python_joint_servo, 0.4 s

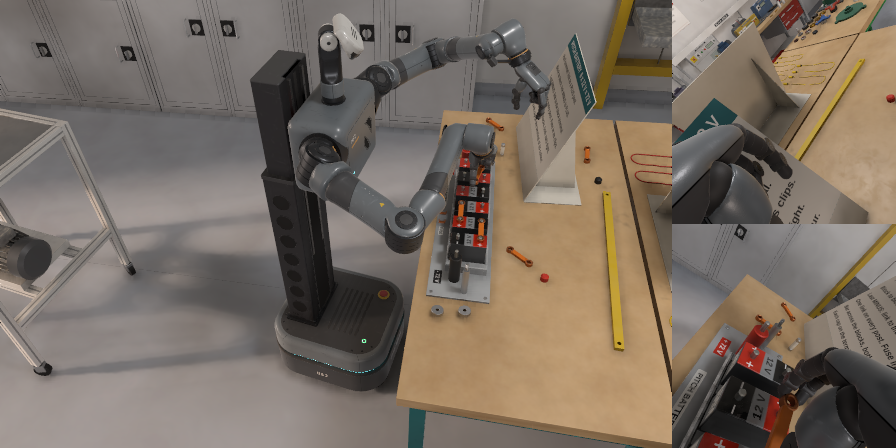R joints 69 39 -59 116 81 -64 2, 454 111 150, 1 0 -100, 8 100 0, 80, tips 17 -3 125, 28 92 125, 6 95 125, -14 43 57. L joints 47 77 -17 119 82 -84 29, 559 250 302, 0 -1 -100, -94 34 0, 37, tips 17 -9 124, 27 -83 125, 6 -44 75, -13 -40 66. Torso joints 580. Base. Camera 624 -1269 1229, -31 66 -68, 93 37 -7
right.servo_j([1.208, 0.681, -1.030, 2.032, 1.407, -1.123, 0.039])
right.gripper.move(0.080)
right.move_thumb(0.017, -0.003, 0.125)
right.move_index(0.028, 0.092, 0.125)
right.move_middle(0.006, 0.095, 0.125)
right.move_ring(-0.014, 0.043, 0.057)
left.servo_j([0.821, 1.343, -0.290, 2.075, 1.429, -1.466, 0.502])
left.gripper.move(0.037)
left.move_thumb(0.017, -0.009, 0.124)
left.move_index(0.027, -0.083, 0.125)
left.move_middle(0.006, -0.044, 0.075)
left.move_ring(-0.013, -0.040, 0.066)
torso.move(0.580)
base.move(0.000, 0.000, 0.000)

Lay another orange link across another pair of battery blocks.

right.servo_j([1.175, 0.671, -1.027, 2.071, 1.517, -1.141, -0.180])
right.gripper.move(0.065)
right.move_thumb(0.018, 0.010, 0.127)
right.move_index(0.027, 0.085, 0.126)
right.move_middle(0.006, 0.087, 0.124)
right.move_ring(-0.013, 0.042, 0.057)
left.move_thumb(0.017, -0.010, 0.124)
left.move_middle(0.006, -0.043, 0.075)
left.move_ring(-0.013, -0.040, 0.067)
